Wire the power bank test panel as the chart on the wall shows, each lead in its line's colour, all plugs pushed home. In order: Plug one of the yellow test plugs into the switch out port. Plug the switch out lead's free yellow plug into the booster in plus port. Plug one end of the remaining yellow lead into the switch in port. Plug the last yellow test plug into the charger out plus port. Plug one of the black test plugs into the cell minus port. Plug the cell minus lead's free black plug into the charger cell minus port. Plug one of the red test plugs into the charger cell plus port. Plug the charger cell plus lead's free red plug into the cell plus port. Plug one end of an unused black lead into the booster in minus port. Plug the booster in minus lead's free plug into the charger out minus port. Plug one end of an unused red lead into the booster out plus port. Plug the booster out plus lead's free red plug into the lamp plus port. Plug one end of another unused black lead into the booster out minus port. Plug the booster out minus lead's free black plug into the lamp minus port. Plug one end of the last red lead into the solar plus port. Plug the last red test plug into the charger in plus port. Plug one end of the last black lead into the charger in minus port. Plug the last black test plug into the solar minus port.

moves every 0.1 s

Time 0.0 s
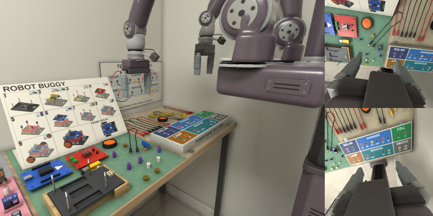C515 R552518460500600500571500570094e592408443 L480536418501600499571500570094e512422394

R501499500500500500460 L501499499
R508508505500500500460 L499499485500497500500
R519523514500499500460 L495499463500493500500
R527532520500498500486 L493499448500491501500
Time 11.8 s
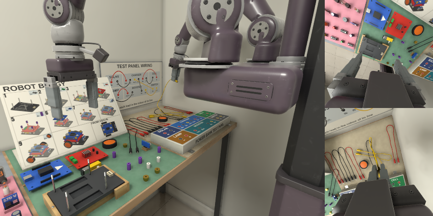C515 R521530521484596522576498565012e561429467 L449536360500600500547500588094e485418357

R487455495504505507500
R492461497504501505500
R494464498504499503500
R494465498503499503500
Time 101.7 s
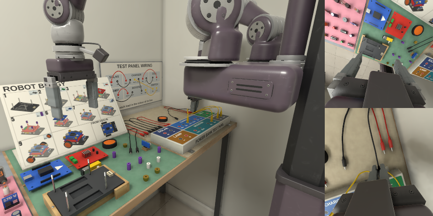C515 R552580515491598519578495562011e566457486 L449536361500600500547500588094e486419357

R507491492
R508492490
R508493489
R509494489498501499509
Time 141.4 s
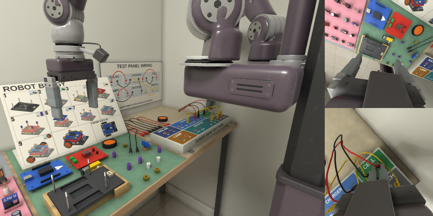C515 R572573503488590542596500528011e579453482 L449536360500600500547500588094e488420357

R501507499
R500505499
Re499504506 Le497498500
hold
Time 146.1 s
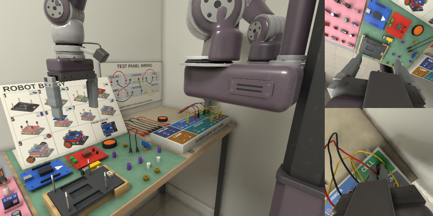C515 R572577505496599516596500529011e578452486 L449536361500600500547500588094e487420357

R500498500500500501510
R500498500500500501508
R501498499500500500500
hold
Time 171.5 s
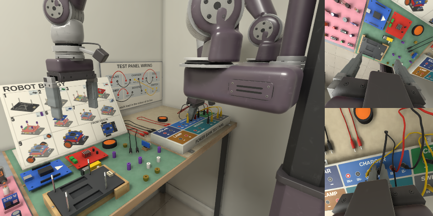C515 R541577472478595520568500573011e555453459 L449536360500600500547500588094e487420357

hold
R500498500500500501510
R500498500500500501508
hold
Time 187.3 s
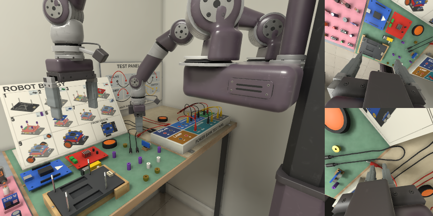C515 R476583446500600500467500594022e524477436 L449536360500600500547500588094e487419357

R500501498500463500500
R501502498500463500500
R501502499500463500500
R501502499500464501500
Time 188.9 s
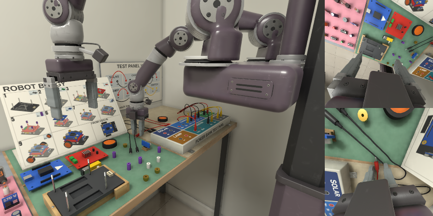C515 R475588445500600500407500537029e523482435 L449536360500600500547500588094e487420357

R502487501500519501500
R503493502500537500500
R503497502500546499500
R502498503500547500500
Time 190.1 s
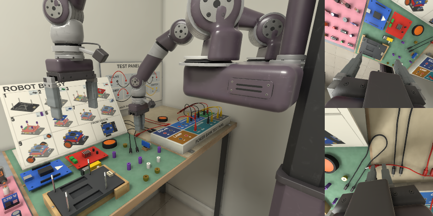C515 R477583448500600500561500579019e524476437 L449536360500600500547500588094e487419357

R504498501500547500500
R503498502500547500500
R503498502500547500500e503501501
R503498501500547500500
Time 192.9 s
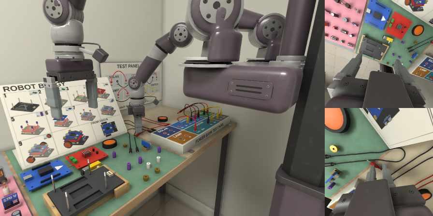C515 R475585447500600499462500592022e523479436 L449536360500600500547500588094e487420357

R500501499501462500500
R500501499501463500500
R500500499500471500500
R500500499500480500500
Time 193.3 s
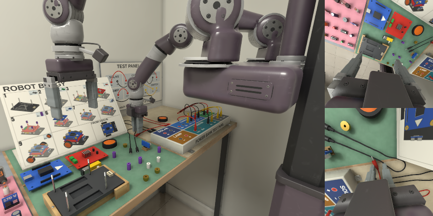C515 R474585446500600500421500562022e523480436 L449536360500600500547500588094e487420357

R501505499500489500500
R501511500
R501509500
R501506500500501501507
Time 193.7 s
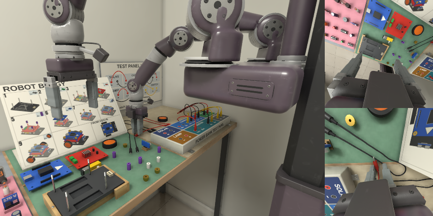C515 R474587446501600500415501553023e523483436 L450536360500600500547500588094e487420357

R499506502
R497504503
R498499502
R500498501
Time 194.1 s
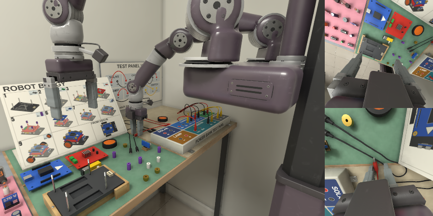C515 R473589446500600500416500554030e523485436 L449536360500600500547500588094e487420357

R501491500
R501485500500503500490
R502487501500519500500
R504494502500537500500
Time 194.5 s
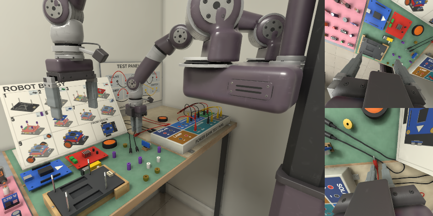C515 R473585447500600500422500563020e523480436 L449536360500600500547500588094e487420357

R503497502500546500500
R503497502500547500500
R503497502500547500500
R504498502500547500500
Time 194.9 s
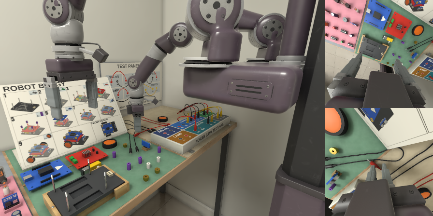C515 R474584448500600500480500598020e523479437 L449536360500600500547500588094e487420357

R504498502500547500500
R504498501500548500500
R503498501500547500500e503501501
R503498501500547501500
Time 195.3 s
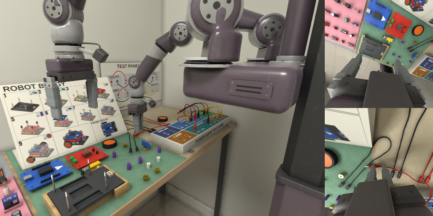C515 R475584448500600500547500588020e524478437 L449536360500600500547500588094e487420357

R504497502500547501500
R505497501500547500500
R503497501500547500500
R503498501500548500500
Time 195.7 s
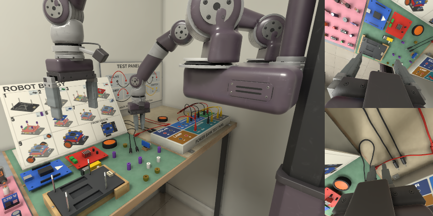C515 R476583449500600500593500537020e524477437 L449536360500600500547500588094e488420357

R504498501500547500500
R504498501500547500500
R503498501500547501500
R503498501500544501500
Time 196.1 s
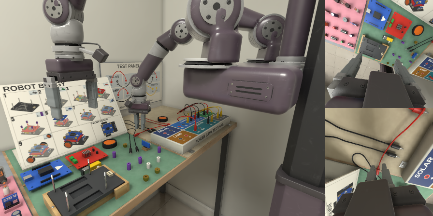C515 R477582449500600500595500469020e524476438 L449536360500600500547500588094e488420357

R502499500500528500500
R502499500500510500500
hold
R501499500
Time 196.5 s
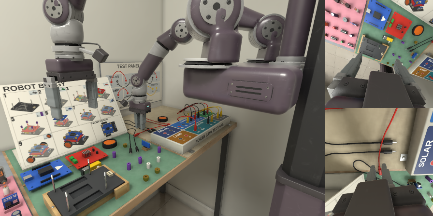C515 R477582449500600500584500446020e525476438 L449536360500600500547500588094e488420357

R501501499500500500497
R497506493500502500500
R494512489500504500500
R496514491500504500500
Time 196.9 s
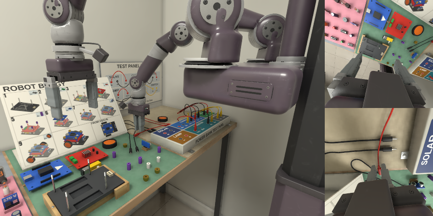C515 R476585447500600500583500444017e524479436 L449536360500600500547500588094e488420357

R499513496
R501509500
R501504501500499501497
R502501501500500501496
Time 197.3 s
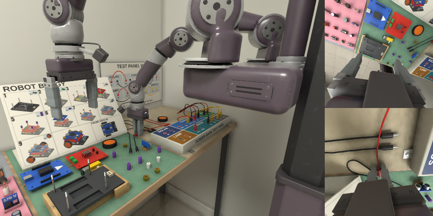C515 R475589446500600500582500443014e523483436 L449536360500600500547500588094e488420357

hold
R502501500500500499497
hold
hold
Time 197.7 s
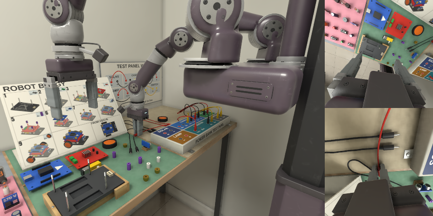C515 R475589446500600500582500443011e523483436 L449536360500600500547500588094e487420357

R503500500500500500496
R503495500500499500509
R503488500500496500500
R501483500500485502500
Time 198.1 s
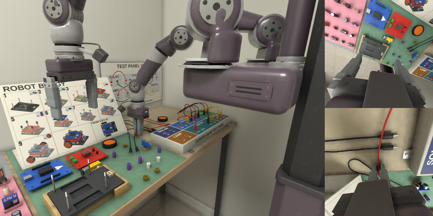C515 R475587446500600500583501445011e524481436 L449536360500600500547500588094e488420357

R502482500501473503500
R505485501502466504500
R509487502502465504500
R513492502503465503500
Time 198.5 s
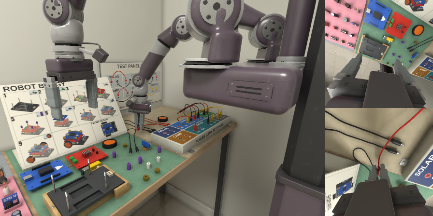C515 R477581447494600501599507486012e525472436 L449536360500600500547500588094e488420357

R515495502504465503500
R516498502504465503500
R516499502505465503500
R516501501505465503500
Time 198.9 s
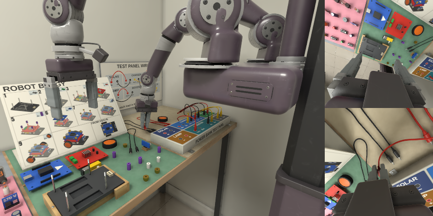C515 R483580447488599503592510538012e529466437 L449536360500600500547500588094e488420357

R516501500506465503500
R515502498507465503500
R513503496507467503500
R509504496505475502500
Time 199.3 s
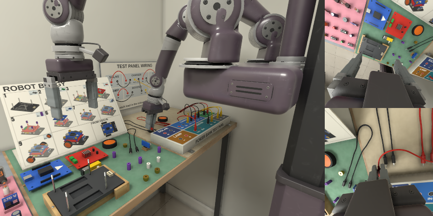C515 R489581447481598504561508579012e531464436 L449536360500600500547500588094e487420357

R507502496503484501500
R506498496501492501500
R507495496e505495497
R508493497e505494498
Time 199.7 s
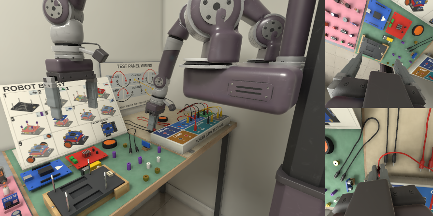C515 R491581445479598504548507587012e533463436 L449536360500600500547500588094e488420357

R508491497e505492497
R510491496500500499509
R510492495
R509493495
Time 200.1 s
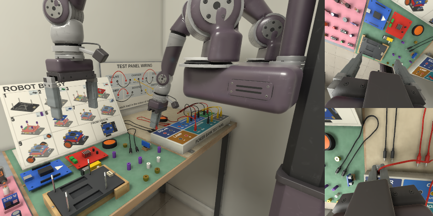C515 R494578444479598504548506587012e535459435 L449536360500600500547500588094e487420357

R509494496
R508495497
R506494497
R503486499
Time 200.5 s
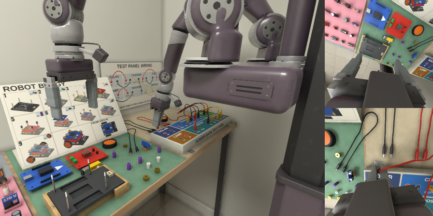C515 R497576442480598504548506587012e536456434 L449536360500600500547500588094e487420357

R502477499500499500500
R510467494501495500500
R521463486501491500500
R533473480501489499500
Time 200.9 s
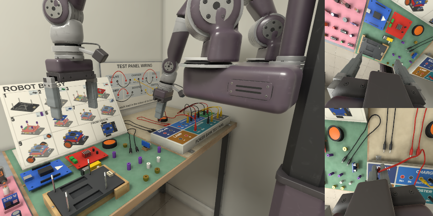C515 R501563439479598504542505590012e542444431 L449536360500600500547500588094e487420357

R542488476502488499500
R546497474501488499500
R546501474501488499500e509491487 Le501500500
R541512477501488500500
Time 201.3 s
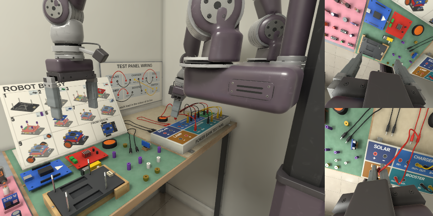C515 R519560429479598503526503597012e548437426 L449536360500600500547500588094e487420357

R533522482501488500500
R519525490501488499500
R507521497501489500500
R502512500501493500500
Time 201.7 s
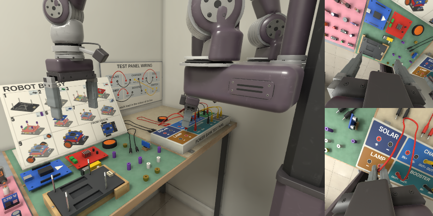C515 R528570424479598501509501600012e545445423 L449536360500600500547500588094e487420357

R502504500501497500500
R501499500
hold
hold
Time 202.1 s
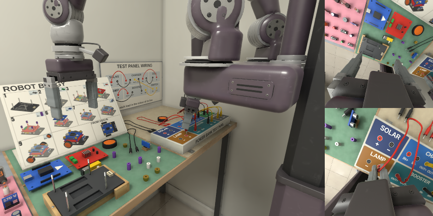C515 R528571424479598501506500600012e545446423 L449536360500600500547500588094e487420357

hold
hold
hold
hold
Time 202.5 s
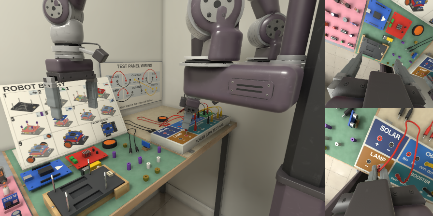C515 R528571424479598501506500600012e545446423 L449536360500600500547500588094e487420357

hold
hold
hold
hold
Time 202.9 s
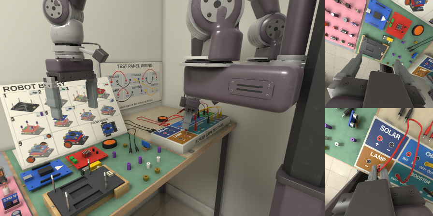C515 R528571424479598501506500600012e545446423 L449536360500600500547500588094e487420357

R502500500500500506490
R503501500500500511500
R503502500501500513500
R503502499501500511500
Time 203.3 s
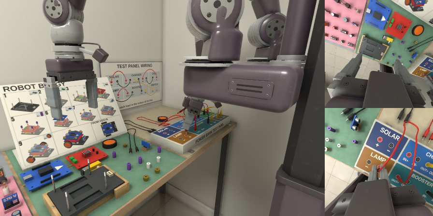C515 R528572424468595502507500600011e546448423 L449536360500600500547500588094e487420357

R503501499500500507500
R502501500
R501501501
R501502500
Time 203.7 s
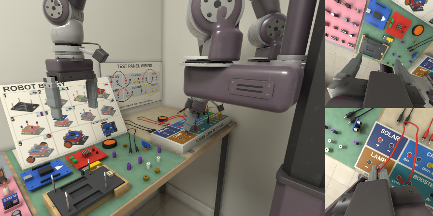C515 R529573424462592502507501600011e547451423 L449536360500600500547500588094e487420357

R501503500
R501504500
R501503500
hold
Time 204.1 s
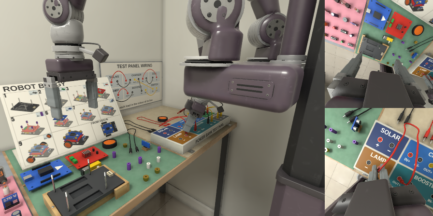C515 R528574424462592502507500600011e546452423 L449536360500600500547500588094e487420357

hold
hold
Re504501499
Re513501499 Le499499500
Re520501498 Le498498500
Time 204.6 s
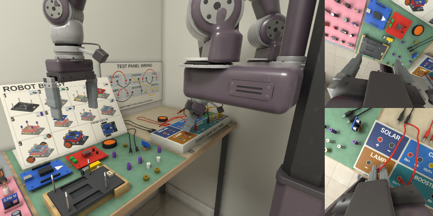C515 R528574424462592502507500600011e549452423 L449536360500600500547500588094e487420357

Re522501498 Le497499500
Re521501498 Le498500500
R502501500
R502505500
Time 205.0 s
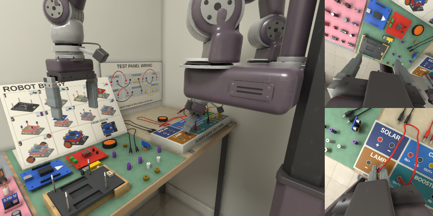C515 R528574424462592502507500600011e556452423 L449536360500600500547500588094e487420357

R502510500
R502514500
R502513500
R502510500500500499500
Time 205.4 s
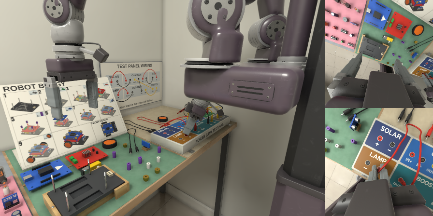C515 R528577424461592502507500600011e555455423 L450536360500600500547500588094e487419357

hold
hold
hold
hold
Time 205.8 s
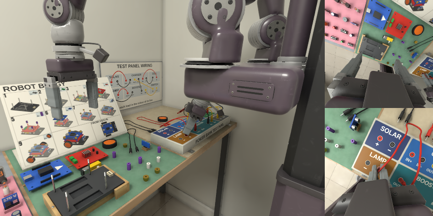C515 R528577424460592503507500600011e555455422 L450536360500600500547500588094e487420357

hold
R502507500
hold
hold
hold
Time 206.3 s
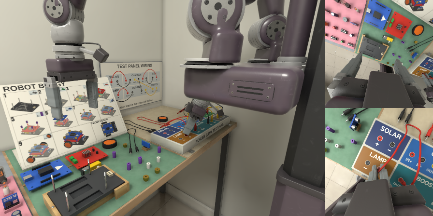C515 R528577424460592503507500600011e555455422 L450536360500600500547500588094e487420357

R502507500500500499510
R502507500500500499508
hold
hold
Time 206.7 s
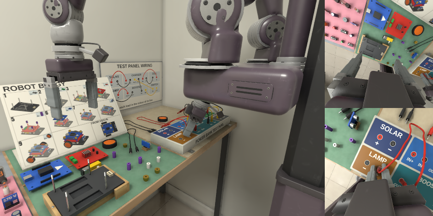C515 R529579424461592503507500600019e555457422 L449536360500600500547500588094e487420357

R502498501499500495500
R503495500499500488500e488488502 Le500500499
R505490500499500483500e485482501 Le501500500
R505485500499500481500e488478501 Le501500500
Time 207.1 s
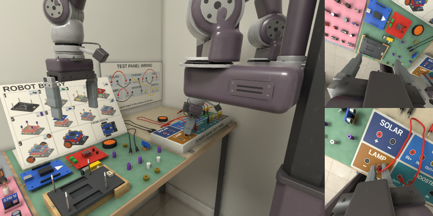C515 R530576424479598501507500600019e551452423 L449536360500600500547500588094e487420357

R500476504499500485500
R492467509
R482470517500503497500
R473483526500509498500
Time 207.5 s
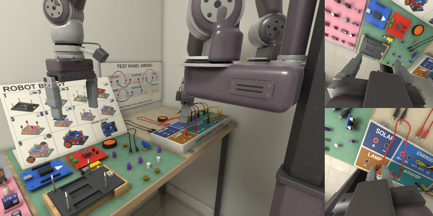C515 R525564429490599501510500600019e550441425 L449536360500600500547500588094e487420357

R466495533499514497500
R464501535499515497500
R464502535499515498500
R464501534500516498500
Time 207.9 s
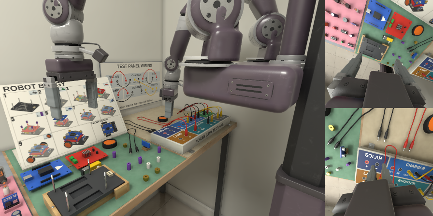C515 R509565443494600501531501595019e544445434 L449536360500600500547500588094e487420357

R465504533500516498500
R467509532500515498500
R470518530499515498500
R474529526499516498500
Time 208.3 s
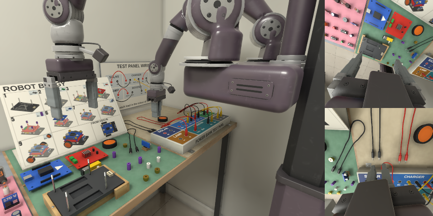C515 R495570456499600500552501585019e536456441 L449536360500600500547500588094e487420357

R480533520500514498500
R485529515500512499500
R491519509501509500500
R497509504501504500500
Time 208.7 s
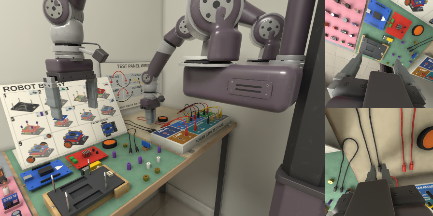C515 R489581462502600499565499576019e531471446 L449536360500600500547500588094e487420357

hold
hold
hold
hold
hold
